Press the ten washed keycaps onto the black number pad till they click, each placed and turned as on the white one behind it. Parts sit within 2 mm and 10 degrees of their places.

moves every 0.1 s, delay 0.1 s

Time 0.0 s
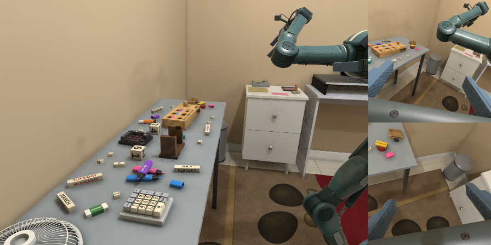C520 R617525590458574553536460584110e603522507 L608519409476516596597497524110e664573355

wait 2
R501501500500500499500
R503503500499500498500
R504506500498500496500
R506508500498501494500
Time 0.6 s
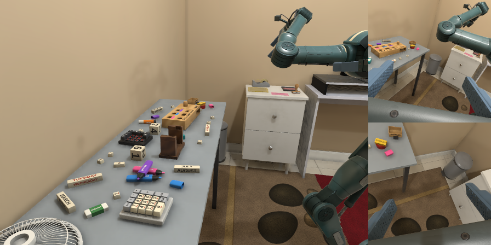C520 R618527590461576552535460585110e603522508 L608519409476516596597497524110e664573355

R508510500497501493500
R510511499497500492500
R513512499496501490500e500503503
R515513498495501488500e500504504
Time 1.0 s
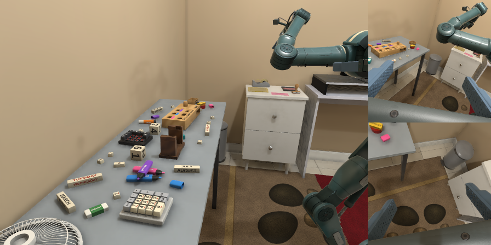C520 R622531590471583548531460586110e603524509 L608519409476516596597497524110e664573355

R517514497494501487500e500505505
R519515497493501485500e500507506
R521514496493501484500e500509505
R524513494492502483500e501508507
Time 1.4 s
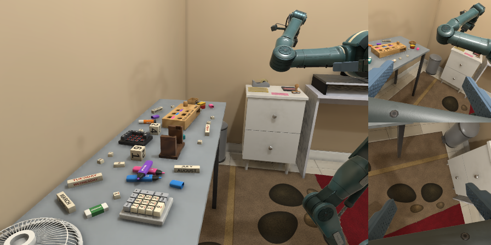C520 R631538588491591540523463590110e603528512 L608519409476516596597497524110e664573355

R527512493491502482500
R528510492490502481500
R530508490489503480500
R531505488488503480500
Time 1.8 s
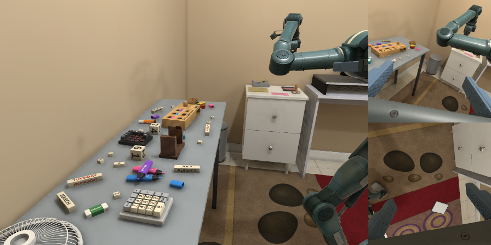C520 R644542584520595525517472594110e603532515 L608519409476516596597497524110e664573355

R532501486486503479500
R532497484485505478500
R531493483485506478500
R529488482484506478500e504514512
